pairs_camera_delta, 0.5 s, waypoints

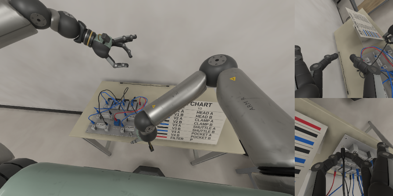R -23 213 616, -10 33 94, -89 39 -23, 6, tips 0 -15 144, 23 88 140, 0 9 146, -23 86 142. L -96 -183 469, 78 29 55, -36 93 1, 30, tips 0 25 145, 23 -103 129, 0 -23 147, -23 -103 129. Base. Head 6 49. Camera 1558, 0 -65 -76

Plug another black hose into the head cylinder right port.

R: position x=-17 y=-49 z=-39 rotation rx=+2.8 ry=-7.0 rz=+0.3 grip=-6 thumb thumb_x=+0 thumb_y=+15 thumb_z=-7 index index_x=+0 index_y=-6 index_z=+3 middle middle_x=+0 middle_y=-23 middle_z=-12 ring ring_x=+0 ring_y=-6 ring_z=+2 | L: position x=+0 y=+0 z=+0 thumb thumb_x=+0 thumb_y=+0 thumb_z=+0 index index_x=+0 index_y=-1 index_z=-1 middle middle_x=+0 middle_y=+0 middle_z=+0 ring ring_x=+0 ring_y=-1 ring_z=+0 | base forward=+0 left=+0 turn_left=+0.0 | head pan=+0.1 tilt=-0.1
